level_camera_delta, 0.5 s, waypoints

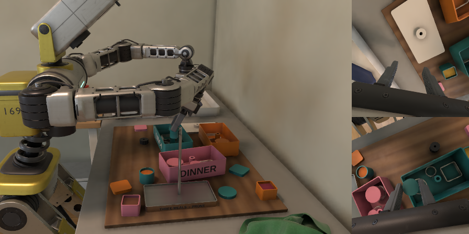R 1 396 1017, -46 89 -1, -1 0 100, 36. L 51 386 1343, 0 100 0, -53 0 -84, 56. Base. Camera 1310, 1 34 94, 100 -2 0

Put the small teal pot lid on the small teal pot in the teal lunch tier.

R464500570501484499464 L500500500500499500500 B500500500
